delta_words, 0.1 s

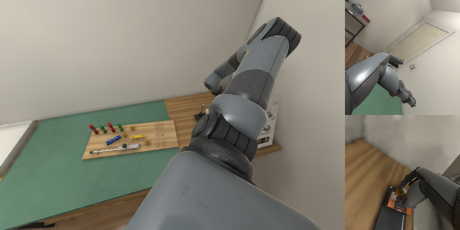R 325 544 594, 1 100 0, 100 -1 7, 9, tips 17 28 123, 25 64 125, 6 44 64, -13 42 57. L -516 130 -71, -25 2 97, 96 -11 26, 96, tips 17 13 122, 29 -106 123, 6 -107 125, -18 -107 121. Base. Head -57 48. Camera 1477, 0 74 67, 100 0 0

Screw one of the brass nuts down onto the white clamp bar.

R down 4 tipnear 1 tipleft 1 close 9t503512497i499487496m500500500r500499500 L right 0 E501500
